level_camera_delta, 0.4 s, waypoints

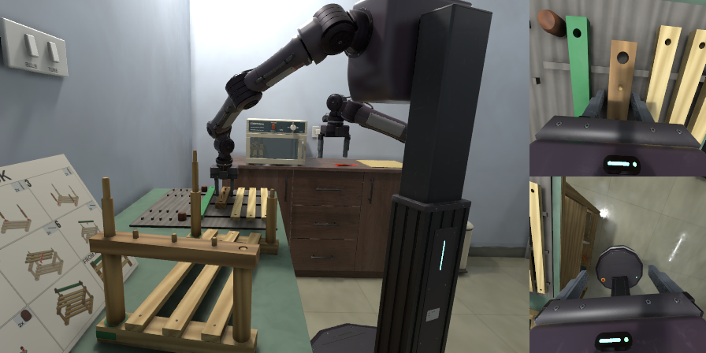R 287 158 1238, 0 100 0, 93 0 37, 110. L -159 337 1232, 0 99 12, 100 0 2, 49. Base. Camera 367, 1 21 98, 100 -3 0

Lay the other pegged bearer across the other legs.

R500500500 L500500501501500500476
